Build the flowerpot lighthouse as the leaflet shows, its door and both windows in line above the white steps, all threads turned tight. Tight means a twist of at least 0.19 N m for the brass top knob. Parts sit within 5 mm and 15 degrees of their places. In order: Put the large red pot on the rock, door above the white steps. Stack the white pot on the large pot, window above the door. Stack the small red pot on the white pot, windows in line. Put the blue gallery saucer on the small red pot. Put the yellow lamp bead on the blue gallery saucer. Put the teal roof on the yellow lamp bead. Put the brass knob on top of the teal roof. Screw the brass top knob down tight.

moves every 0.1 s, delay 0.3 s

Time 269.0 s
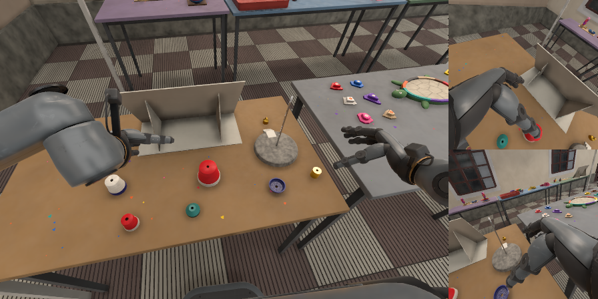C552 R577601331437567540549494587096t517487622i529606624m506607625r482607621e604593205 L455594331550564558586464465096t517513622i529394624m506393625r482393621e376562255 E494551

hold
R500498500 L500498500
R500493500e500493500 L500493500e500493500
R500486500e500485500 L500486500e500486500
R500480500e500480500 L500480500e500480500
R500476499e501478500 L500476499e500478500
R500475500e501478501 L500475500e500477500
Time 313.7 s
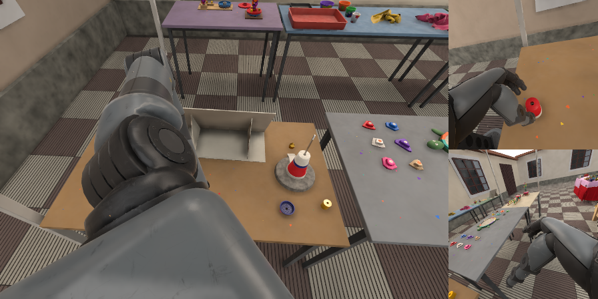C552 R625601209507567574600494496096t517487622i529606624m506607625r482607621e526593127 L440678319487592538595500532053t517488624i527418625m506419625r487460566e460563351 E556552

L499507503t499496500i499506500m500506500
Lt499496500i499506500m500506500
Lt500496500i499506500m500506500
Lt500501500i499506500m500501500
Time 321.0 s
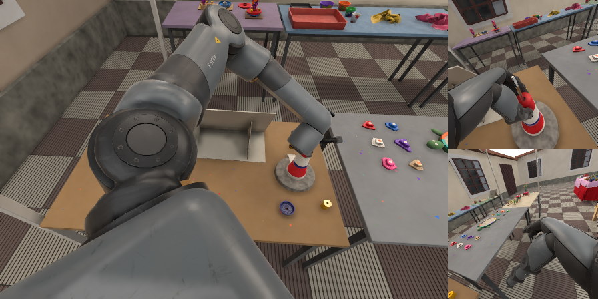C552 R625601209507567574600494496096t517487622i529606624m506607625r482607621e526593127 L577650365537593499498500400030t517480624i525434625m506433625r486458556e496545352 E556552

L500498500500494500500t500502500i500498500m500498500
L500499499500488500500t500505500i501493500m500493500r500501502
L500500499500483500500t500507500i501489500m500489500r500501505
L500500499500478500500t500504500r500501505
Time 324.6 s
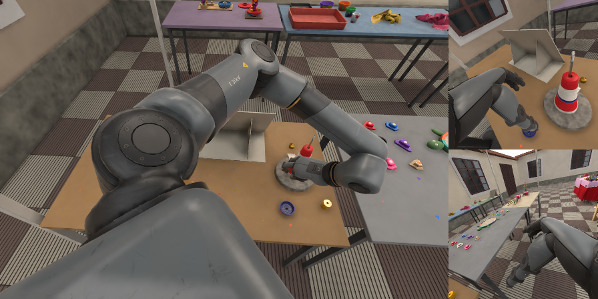C552 R625601209507567574600494496096t517487622i529606624m506607625r482607621e526593127 L563646333514596523584500446083t516503624i528404625m506404625r487460566e514556344 E556552

L498545493498516503500
L501535498498511502500
L502524501499506501500
L502512502500503500500
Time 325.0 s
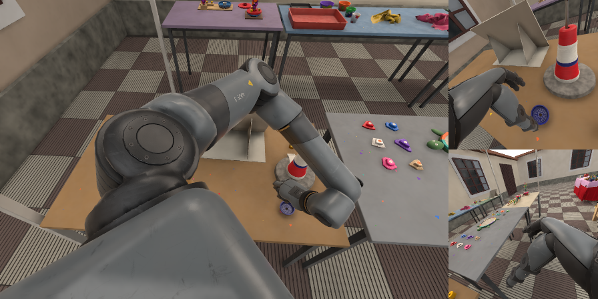C552 R625601209507567574600494496096t517487622i529606624m506607625r482607621e526593127 L558667324516598513562500422083t516503624i528404625m506404625r487460566e515565342 E556552

L501504500
L500501500
hold
hold
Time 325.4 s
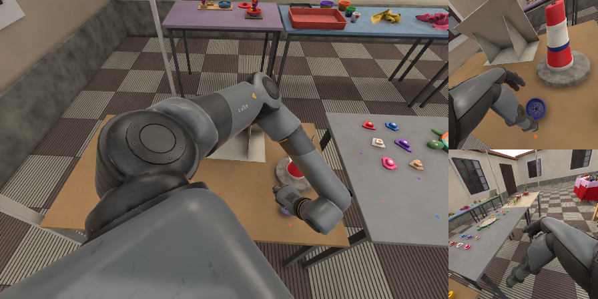C552 R625601209507567574600494496096t517487622i529606624m506607625r482607621e526593127 L558676324515598511555500416083t516503624i528404625m506404625r487460566e517570338 E556552

hold
L501507500t500495500i500504500m500504500
L502514500t500491500
L502519501t500496500i500504500m500504500
L503522502t500497500i500504500m500504500
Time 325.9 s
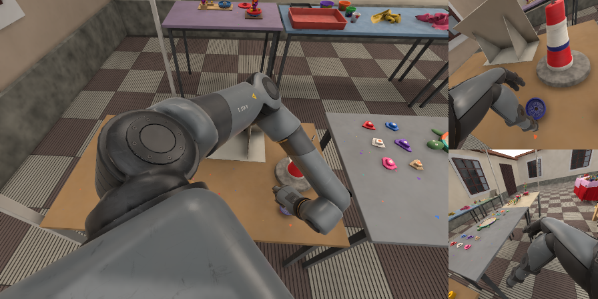C552 R625601209507567574600494496096t517487622i529606624m506607625r482607621e526593127 L558676324516598511555500417083t516503624i528404625m506404625r487460566e517571338 E556552

L503522502t500497500i500504500m500505500
L503518502t500501500i500499500m500500499
L502513501t500494500i500503500m500503499r500500499
L501508501t500499500i500502500m500501500r500500501
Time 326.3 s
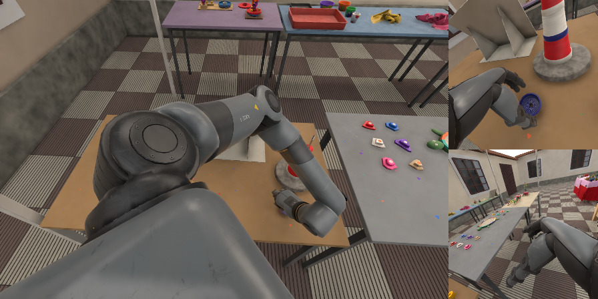C552 R625601209507567574600494496096t517487622i529606624m506607625r482607621e526593127 L560685324515598510555500417070t517496624i528410625m506410625r487460566e518576335 E556552

Lt500496500m500503500r500500501
Lt501487499i500507500m500507499r500500498
L500501500t500501500i500501500m500500501r500499500
Lm500498501r500500501
